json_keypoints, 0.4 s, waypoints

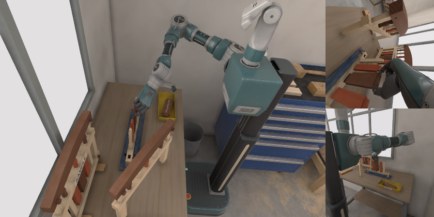R 513 37 223, 58 -1 -82, 1 100 0, 23, tips 15 20 124, 15 72 125, 6 45 63, -10 43 56, -22 42 51. Base. Camera 428 756 951, -4 -72 -70, -99 -4 9
{"arm": {"points": [443.8, 38.2, 320.6, 513.2, 15.7, 222.8, 513.5, 59.1, 222.7], "thumb": [15.1, 20.1, 124.3], "index": [15.1, 72.1, 125.5], "middle": [6.4, 44.7, 62.9], "ring": [-9.7, 43.0, 56.1], "little": [-22.2, 41.9, 50.6]}, "base": [0.0, 0.0, 0.000]}

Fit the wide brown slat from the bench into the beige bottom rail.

{"arm": {"points": [442.4, 38.7, 315.4, 511.9, 23.6, 217.7, 512.1, 52.4, 217.6], "thumb": [15.6, 31.8, 122.4], "index": [16.3, 61.1, 123.5], "middle": [6.4, 44.7, 62.8], "ring": [-9.8, 43.1, 56.0], "little": [-22.0, 41.9, 50.5]}, "base": [0.0, 0.1, 0.000]}
